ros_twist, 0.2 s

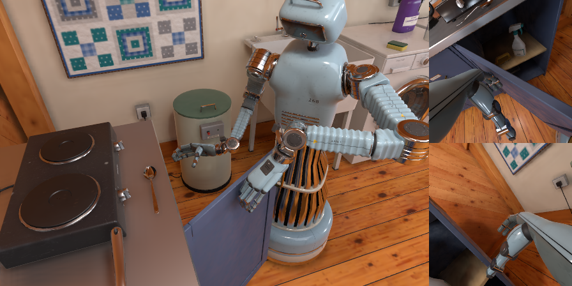R 275 -473 595, 96 -9 -26, -9 -100 0, 99, tips 16 31 129, 25 147 127, 6 147 127, -12 147 123, -27 150 106. L 484 -24 787, -42 15 -89, -70 57 43, 108, tips 16 -23 126, 25 -155 127, 6 -155 127, -11 -156 122, -28 -156 103. Camera 1170 177 1512, -70 -38 -60, -46 89 -3

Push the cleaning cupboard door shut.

right_twist: {linear: {x: 0.000, y: 0.000, z: 0.000}, angular: {x: 0.00, y: 0.00, z: 0.00}}
right_gripper: {position: 0.100}
right_thumb: {thumb_x: 0.000, thumb_y: 0.000, thumb_z: 0.000}
right_index: {index_x: 0.000, index_y: 0.000, index_z: 0.000}
right_middle: {middle_x: 0.000, middle_y: 0.000, middle_z: 0.000}
right_ring: {ring_x: 0.000, ring_y: 0.000, ring_z: 0.000}
right_little: {little_x: 0.000, little_y: 0.000, little_z: 0.000}
left_twist: {linear: {x: -0.047, y: -0.189, z: -0.009}, angular: {x: -0.20, y: 0.26, z: 0.41}}
left_gripper: {position: 0.108}
left_thumb: {thumb_x: 0.000, thumb_y: 0.000, thumb_z: 0.000}
left_index: {index_x: 0.000, index_y: 0.000, index_z: 0.000}
left_middle: {middle_x: 0.000, middle_y: 0.000, middle_z: 0.000}
left_ring: {ring_x: 0.000, ring_y: 0.000, ring_z: 0.000}
left_little: {little_x: 0.000, little_y: 0.000, little_z: 0.000}
